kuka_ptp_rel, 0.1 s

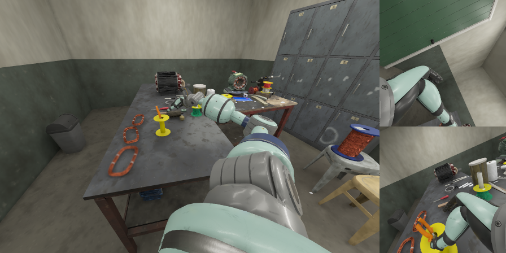R joints -35 74 46 90 -121 38 -93, 524 -699 197, 78 27 -56, 33 -94 1, 51, tips 16 2 124, 15 92 125, 6 44 74, -10 40 66. L joints 12 15 -13 146 22 -56 107, 470 66 294, 37 -91 17, -93 -36 10, 96, tips 15 12 123, 21 -106 124, 4 -106 125, -13 -107 122. Torso joints 292. Camera 87 -81 501, 38 -77 -51, -90 -44 1

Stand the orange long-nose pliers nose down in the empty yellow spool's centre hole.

R: PTP_REL {A1 0.04, A2 -0.44, A3 0.90, A4 0.35, A5 0.24, A6 0.84, A7 -0.69}
R: GRIP(50.9)
L: PTP_REL {A1 -0.01, A2 0.03, A3 0.03, A4 -0.03, A5 0.05, A6 0.04, A7 0.00}
